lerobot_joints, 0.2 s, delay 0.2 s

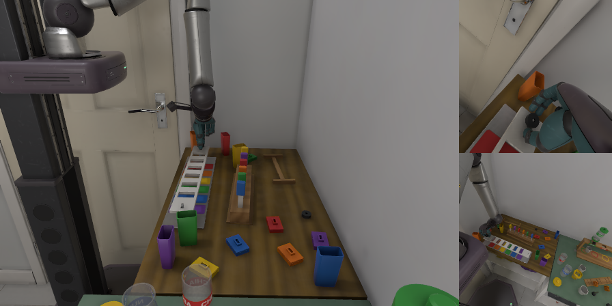R joints -18 70 -11 109 -81 -47 4, 377 156 70, 0 0 -100, -4 100 0, 30, tips 16 24 124, 23 69 126, 7 69 126, -10 41 64, -22 39 59. Torso joints 946. Camera 438 -843 493, 4 91 -42, 100 -4 1
{"j1.pos": -17.8, "j2.pos": 69.9, "j3.pos": -11.0, "j4.pos": 109.4, "j5.pos": -81.1, "j6.pos": -47.2, "j7.pos": 3.8, "grip.pos": 31, "thumb_x.pos": 15.7, "thumb_y.pos": 24.2, "thumb_z.pos": 124.3, "index_x.pos": 23.4, "index_y.pos": 69.0, "index_z.pos": 125.7, "middle_x.pos": 6.6, "middle_y.pos": 69.2, "middle_z.pos": 125.5, "ring_x.pos": -10.2, "ring_y.pos": 40.8, "ring_z.pos": 64.2, "little_x.pos": -21.5, "little_y.pos": 38.7, "little_z.pos": 58.6, "t1.pos": 945.7}

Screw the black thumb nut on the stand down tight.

{"j1.pos": -29.1, "j2.pos": 73.8, "j3.pos": -19.0, "j4.pos": 92.1, "j5.pos": -122.3, "j6.pos": -60.2, "j7.pos": 3.3, "grip.pos": 31, "thumb_x.pos": 14.9, "thumb_y.pos": 23.6, "thumb_z.pos": 124.4, "index_x.pos": 23.4, "index_y.pos": 68.9, "index_z.pos": 125.7, "middle_x.pos": 6.6, "middle_y.pos": 69.2, "middle_z.pos": 125.5, "ring_x.pos": -10.2, "ring_y.pos": 39.9, "ring_z.pos": 65.8, "little_x.pos": -21.1, "little_y.pos": 38.8, "little_z.pos": 58.7, "t1.pos": 945.9}
